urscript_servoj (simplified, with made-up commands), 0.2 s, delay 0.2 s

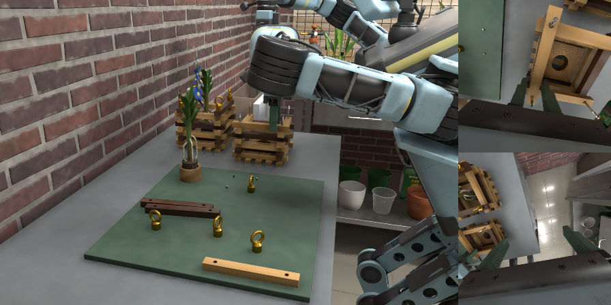R joints 158 41 -103 80 -64 106 -140, 533 -284 287, 0 0 -100, 0 -100 0, 110. L joints 136 24 -93 110 -75 89 -94, 429 56 115, 0 0 -100, 1 -100 0, 29. Torso joints 358. Base. Camera 253 1066 433, 27 -89 -36, -96 -29 0
right: servoj([2.7557, 0.7173, -1.8035, 1.4018, -1.1232, 1.8523, -2.4501])
right: rq_move(0)
left: servoj([2.3818, 0.4166, -1.6211, 1.9228, -1.3115, 1.5463, -1.6382])
left: rq_move(188)
set_torso([0.358])
set_base([0.000, 0.000, 0.0000])

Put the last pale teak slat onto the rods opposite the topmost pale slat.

right: servoj([2.7575, 0.7170, -1.8029, 1.4008, -1.1227, 1.8539, -2.4504])
left: servoj([2.4072, 0.4154, -1.6274, 1.9176, -1.2896, 1.5433, -1.6416])
set_base([0.000, 0.000, -0.0001])
